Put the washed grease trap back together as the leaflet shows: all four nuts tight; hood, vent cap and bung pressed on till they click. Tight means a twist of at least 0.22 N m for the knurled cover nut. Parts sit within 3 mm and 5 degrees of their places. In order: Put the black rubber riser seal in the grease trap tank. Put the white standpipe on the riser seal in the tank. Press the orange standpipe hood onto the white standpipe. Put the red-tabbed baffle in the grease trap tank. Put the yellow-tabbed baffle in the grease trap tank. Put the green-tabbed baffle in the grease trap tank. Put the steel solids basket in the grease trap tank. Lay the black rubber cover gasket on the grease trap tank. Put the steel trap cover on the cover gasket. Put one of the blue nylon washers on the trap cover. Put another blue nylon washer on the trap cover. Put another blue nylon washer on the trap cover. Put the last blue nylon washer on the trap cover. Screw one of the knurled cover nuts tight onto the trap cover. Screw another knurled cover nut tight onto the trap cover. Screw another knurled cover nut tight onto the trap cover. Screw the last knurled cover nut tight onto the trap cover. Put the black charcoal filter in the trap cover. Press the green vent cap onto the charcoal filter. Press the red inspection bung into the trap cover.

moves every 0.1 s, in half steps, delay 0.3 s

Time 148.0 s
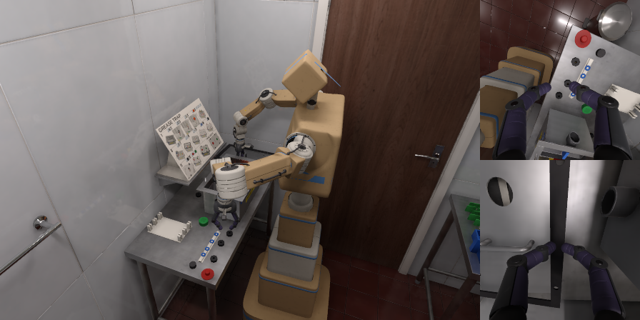C533 R500769658500600500463500407008t500485646i500510644e542663663 L486736481500600500400500497028t500523646i500478647e496640435

hold
hold
R504496500
R506492501
R512470497502498500500
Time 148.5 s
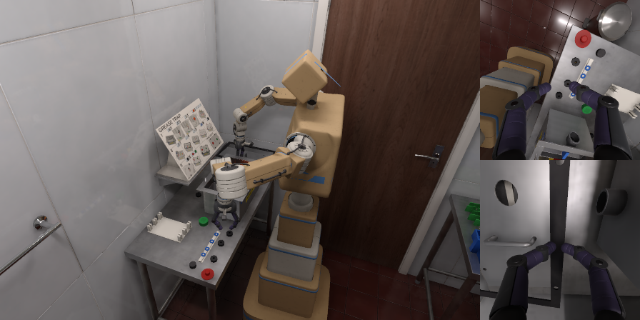C533 R500766658500600500463500407008t500485646i500510644e542661664 L486736481500600500400500497028t500523646i500478647e496640435

R521446492
R533422487500496500500
R548408484500496500500e535440537
R554402481500494500500e541436534
R558400479e543440532
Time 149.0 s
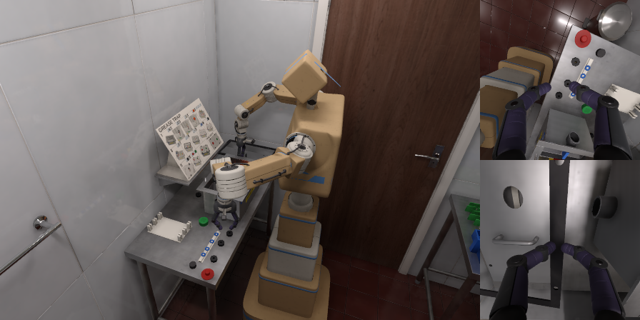C533 R504756656500600500465500406008t500485646i500509644e547655670 L486736481500600500400500497028t500523646i500478647e496640435

R558404479500496498500e538448522
R560404479500494496500e540446520
R559404475500492498500e535436509
R557406471502490498500e532428503
R551402465502486498500e525422492
